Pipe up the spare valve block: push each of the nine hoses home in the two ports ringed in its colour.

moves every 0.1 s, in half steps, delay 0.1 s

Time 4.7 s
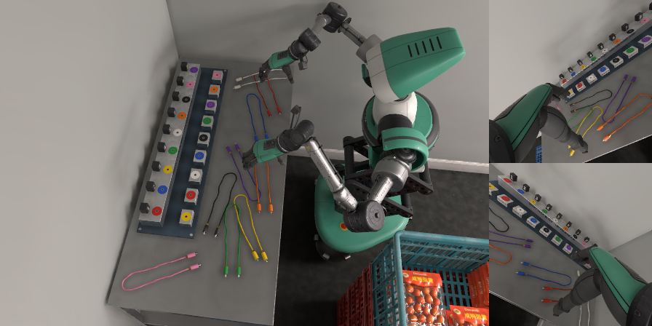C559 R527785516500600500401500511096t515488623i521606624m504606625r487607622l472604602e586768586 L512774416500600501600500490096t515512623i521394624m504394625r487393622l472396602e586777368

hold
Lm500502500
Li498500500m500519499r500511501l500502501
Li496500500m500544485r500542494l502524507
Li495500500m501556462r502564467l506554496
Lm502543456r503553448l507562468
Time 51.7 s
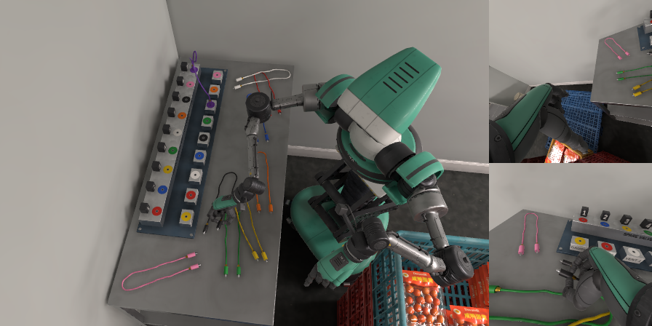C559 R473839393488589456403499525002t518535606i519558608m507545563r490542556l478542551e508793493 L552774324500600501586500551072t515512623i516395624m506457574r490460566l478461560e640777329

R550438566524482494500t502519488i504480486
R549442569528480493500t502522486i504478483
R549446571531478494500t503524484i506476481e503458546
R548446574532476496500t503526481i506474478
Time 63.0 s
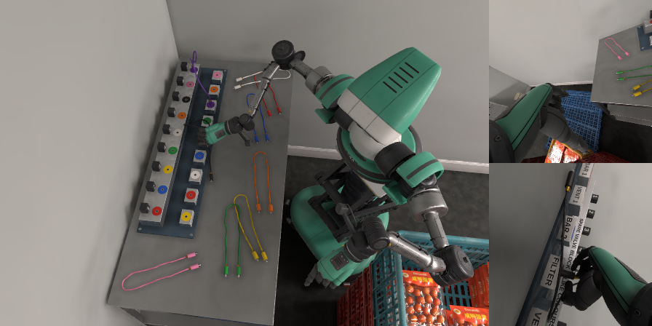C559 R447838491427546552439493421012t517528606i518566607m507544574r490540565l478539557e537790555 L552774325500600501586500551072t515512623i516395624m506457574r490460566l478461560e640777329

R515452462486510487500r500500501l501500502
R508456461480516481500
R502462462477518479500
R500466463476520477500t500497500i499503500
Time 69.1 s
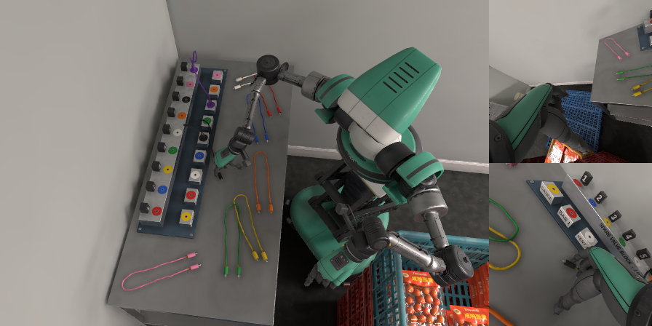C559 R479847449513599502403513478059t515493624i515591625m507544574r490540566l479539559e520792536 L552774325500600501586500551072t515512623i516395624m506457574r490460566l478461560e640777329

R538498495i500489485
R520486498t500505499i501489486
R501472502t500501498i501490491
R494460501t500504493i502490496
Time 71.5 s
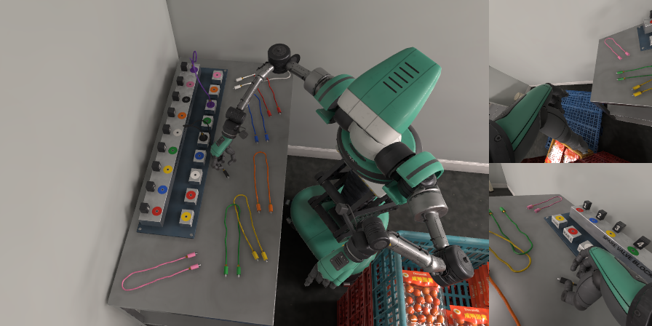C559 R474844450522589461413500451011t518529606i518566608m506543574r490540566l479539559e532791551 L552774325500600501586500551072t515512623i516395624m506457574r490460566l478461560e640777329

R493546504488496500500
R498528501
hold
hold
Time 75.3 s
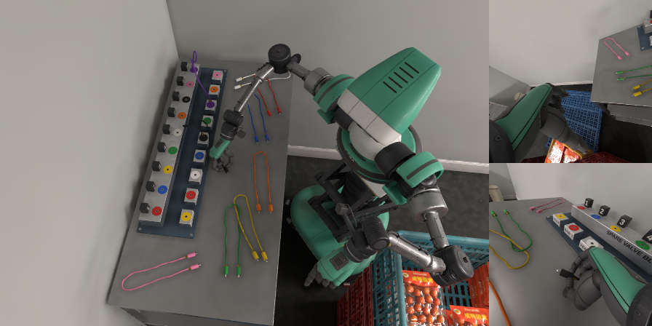C559 R473845452522588459413499451002t518535606i518558608m506545563r490542556l478542551e533791553 L552774324500600501586500551072t515512623i516395624m506457574r490460566l478461560e640777329

R507442553516500509500t502514492i503485491r499501500
R508446569528502514500t502516491i503484490
R506454577534502516500t502518489i504482488
R501460580535502517500t503521487i504479486
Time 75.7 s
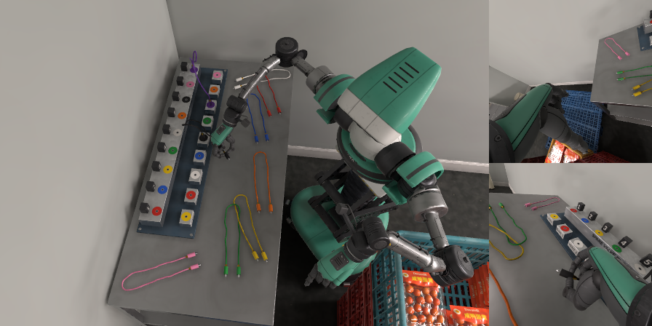C559 R475833469512597478412500452002t518535606i519558608m506545563r489543556l478542551e541787558 L552774325500600501586500551072t515512623i516395624m506457574r490460566l478461560e640777329

R494464584535502517500t503523484i504477483
R489464588535502517500t504526482i506475481e529498518
R484468591536502516500t504527480i506475479
R478470592536502516500
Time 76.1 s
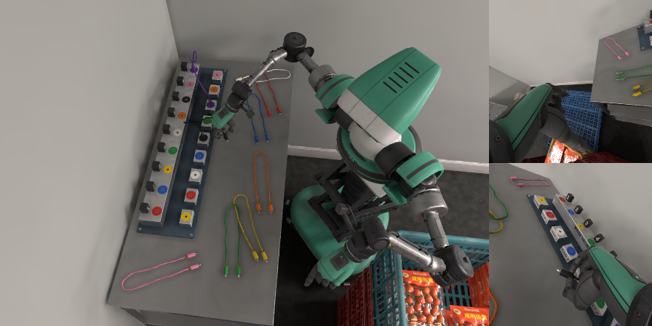C559 R472827486500600500411500454002t518535606i518558608m506545563r489543556l478542551e548786562 L552774325500600501586500551072t515512623i516395624m506457574r490460566l478461560e640777329

R471474592536504516500
R464474591535504517500t504525483i506476481r500501499
R457478588535502517500t503521486i505479484m500500499l500500499
R453482585535502517500t503520488i505480486
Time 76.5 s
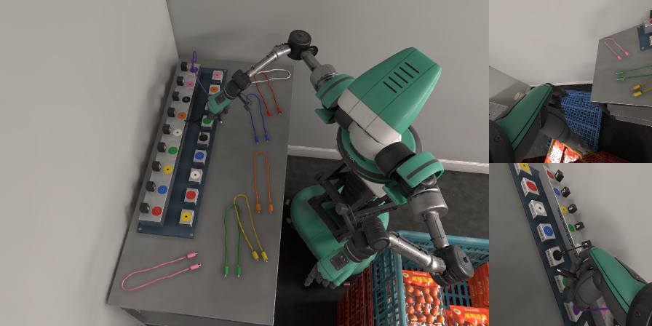C559 R464821506488596526410501456001t518535606i518558608m506545563r490543556l478542551e552784564 L552774325500600501586500551072t515512623i516395624m506457574r490460566l478461560e640777329

R448484579535502517500t502516490i504483489r500500499
R443486575535502517500t502518489i504482488
R439492568536502519500t503520487i505479485
R438496562536504519500t503523484i505477482m500500501
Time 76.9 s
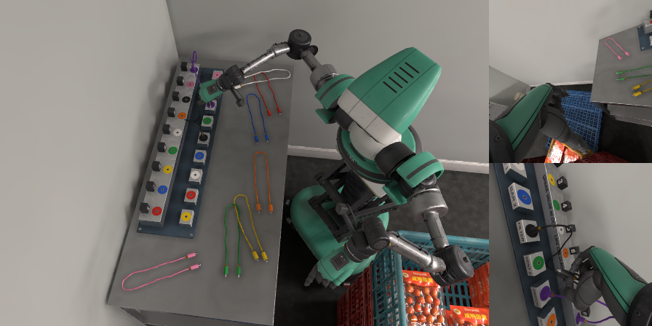C559 R452818524477584549409500458002t518535606i518558608m506545562r490543555l478542550e550784563 L552774325500600501586500551072t515512623i516395624m506457574r490460566l478461560e640777329

R436500554536504519500t504525482i506475480
R435506548536502519500t504527481i506475479
R437514539535502517500r500500501
R441520533535502517500t504526481
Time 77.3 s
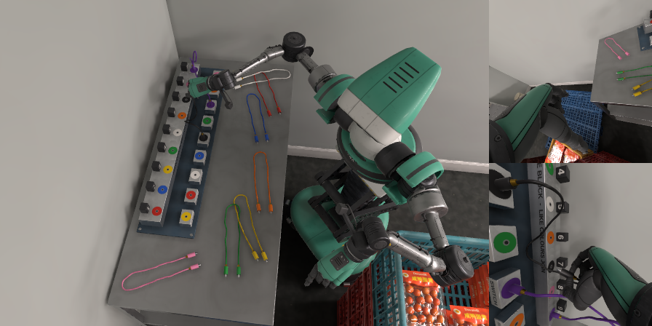C559 R438818535470565570408499460001t518535606i519558608m506545563r490543555l478542550e544785560 L552774325500600501586500551072t515512623i516395624m506457574r490460566l478461560e640777329

R446530526533502518500
R452538520529500516500
R466542512517500511500
R481538503507500505500
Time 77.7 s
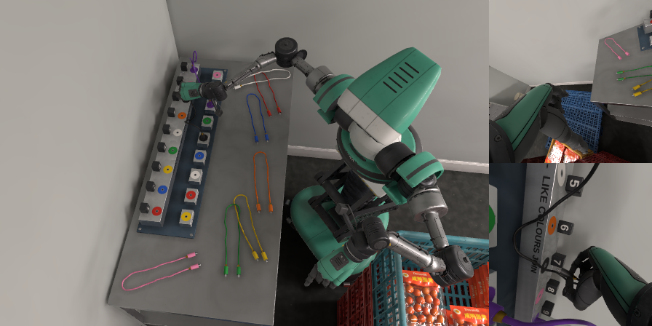C559 R428825541465547581408498462001t518535606i519558608m506545563r490543556l478542550e538789556 L552774325500600501586500551072t515512623i516395624m506457574r490460566l478461560e640777329

R493522499t503524483i506476481
R500506500t502520486i505479484m500500499r500501499l500501500
Rt501517490i504482488m500501498r500501498l500501499
Rt501512493i503486491
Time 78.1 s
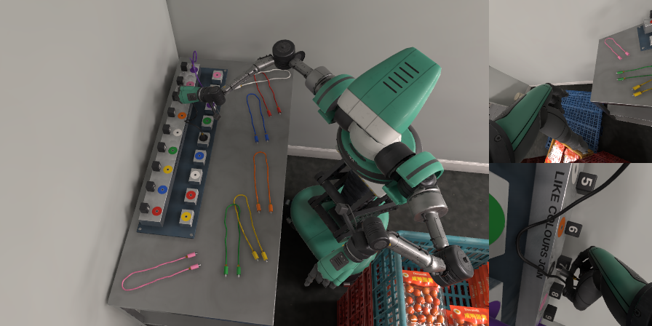C559 R427828541465546582408498461002t518535606i518558608m506545562r490544555l477542550e537790555 L552774325500600501586500551072t515512623i516395624m506457574r490460566l478461560e640777329

R500500500i503487492r500500499l501500500
Rm500499501
hold
Rr500499501
hold
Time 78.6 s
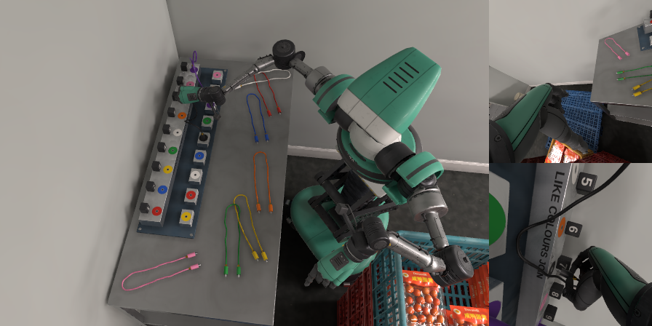C559 R427828541465546582408498461002t518534606i518558608m506545562r490543555l478542550e537790555 L552774325500600501586500551072t515512623i516395624m506457574r490460566l478461560e640777329

R499502503
R498506508503500496500
R497510511503500494500
R497512506
R498512501
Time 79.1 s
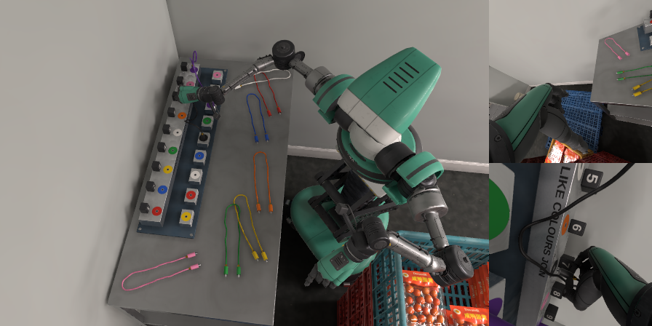C559 R426829542466546582408500461002t518534606i518557608m506545562r490543556l478542550e536790555 L552774325500600501586500551072t515512623i516395624m506457574r490460566l478461560e640777329

R500516500t501515491i503485490m500500501l500499501
R498516501t502519489i504482488
R498516501500500500500t502521487i504480486
R497514499t503524484i505478483
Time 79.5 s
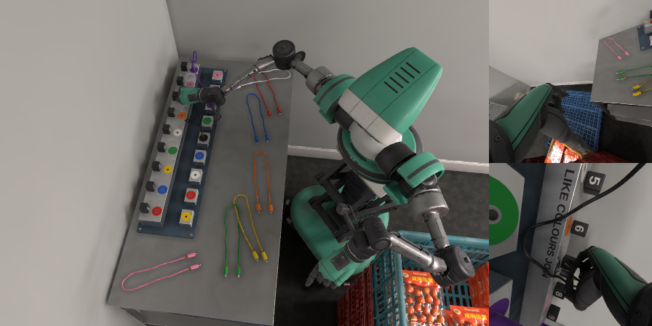C559 R427831542465546582408500461002t518534606i519557608m506545563r490543556l478541551e537790555 L552774324500600501586500551072t515512623i516395624m506457574r490460566l478461560e640777329

R498514497498500501500t504526482i506476480
R499516494499500503500t504527481i506475479
R501518493499500503500
R501518493498500501500
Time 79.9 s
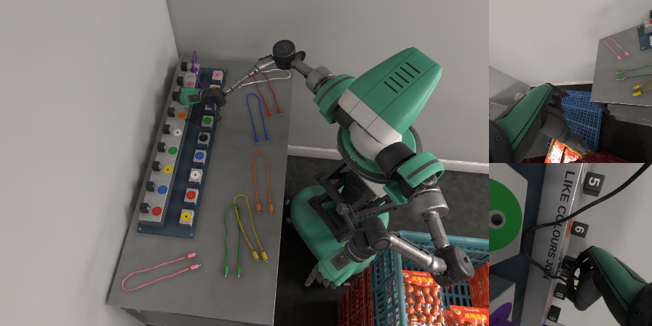C559 R427831541464545581408497461001t516535606i518558608m506545563r490543556l478541551e537790555 L552774325500600501586500551072t515512623i516395624m506457574r490460566l478461560e640777329

hold
hold
hold
hold
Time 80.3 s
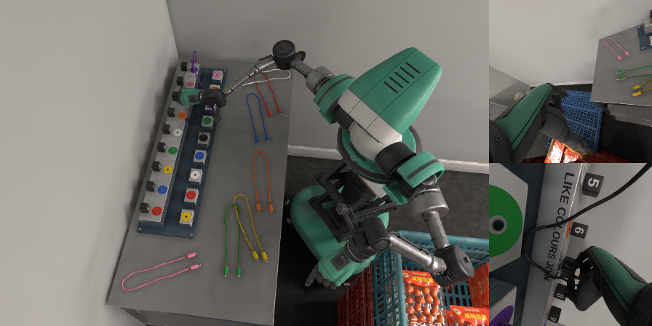C559 R427831541464545581408496461001t515535606i518558608m506545563r490543556l478541551e537790555 L552774324500600501586500551072t515512623i516395624m506457574r490460566l478461560e640777329

hold
hold
R500522500499500503500
R501530502497500506500
